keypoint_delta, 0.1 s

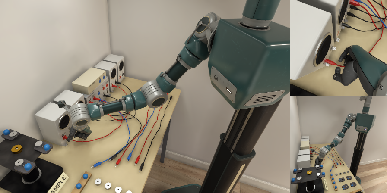R -311 731 613, -51 82 -25, 30 44 85, 9, tips 16 30 106, 18 63 108, 7 45 65, -10 43 57, -22 41 52. Base. Camera 776, 3 60 80, 100 -4 0

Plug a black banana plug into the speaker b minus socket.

R537488490521507486511506498t501500500i500501500m500499507r500497505l500499503 B500500500
